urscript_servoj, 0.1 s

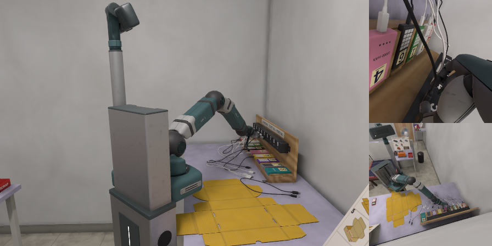R joints -6 59 72 -24 -78, 880 62 150, 79 -50 -34, 53 85 -1, 18, tips 17 24 107, 17 71 108, 7 43 74. Torso joints 590. Base. Camera -572 -741 580, 68 71 -20, 72 -69 -3
servoj([-0.1119, 1.0232, 1.2508, -0.4204, -1.3666])
rq_move(207)
set_thumb([0.017, 0.024, 0.107])
set_index([0.017, 0.071, 0.108])
set_middle([0.007, 0.043, 0.074])
set_torso([0.590])
set_base([0.000, 0.000, 0.0000])

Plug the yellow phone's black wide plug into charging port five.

servoj([-0.1198, 0.9843, 1.2601, -0.3516, -1.3228])
rq_move(211)
set_thumb([0.017, 0.026, 0.106])
set_index([0.017, 0.070, 0.108])
